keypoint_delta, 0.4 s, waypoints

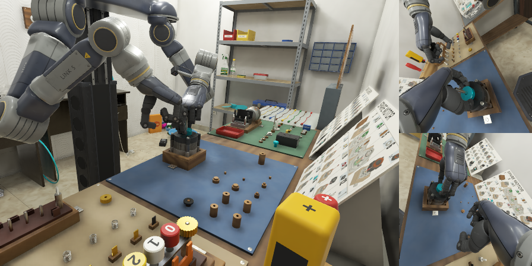R -79 179 547, 0 100 0, 92 0 38, 23, tips 16 21 106, 17 74 108, 6 44 74, -10 40 66, -21 39 60. L -30 219 697, 0 100 1, 35 -1 94, 33, tips 15 -23 124, 24 -70 125, 6 -72 125, -10 -40 61, -21 -39 56. Base. Camera 332, 2 32 95, 100 -6 0

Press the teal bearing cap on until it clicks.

R500500500496500498504500502t500500500i500501499m500500500r500500500l500500499 L500500500495500486505500514t500496499i500502500m500502499r500499498l500499498 B500500500
